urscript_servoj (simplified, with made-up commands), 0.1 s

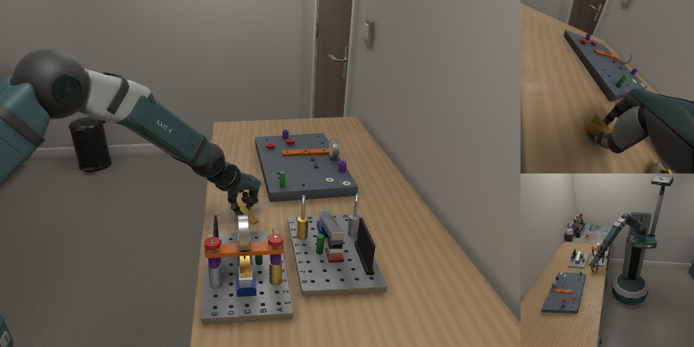R joints 45 50 85 5 15, 564 -471 20, 16 6 -98, 54 -84 3, 7, tips 16 31 124, 16 60 125, 7 45 63. Torso joints 620. Base. Camera -342 -462 596, 88 -5 -46, -7 -100 -2
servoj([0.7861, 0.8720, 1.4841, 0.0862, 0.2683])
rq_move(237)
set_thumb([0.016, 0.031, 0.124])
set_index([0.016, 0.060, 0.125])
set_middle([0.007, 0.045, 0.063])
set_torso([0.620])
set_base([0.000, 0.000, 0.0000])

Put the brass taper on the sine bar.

servoj([0.7852, 0.8706, 1.4862, 0.0853, 0.2680])
rq_move(255)
set_thumb([0.016, 0.045, 0.119])
set_index([0.018, 0.046, 0.120])
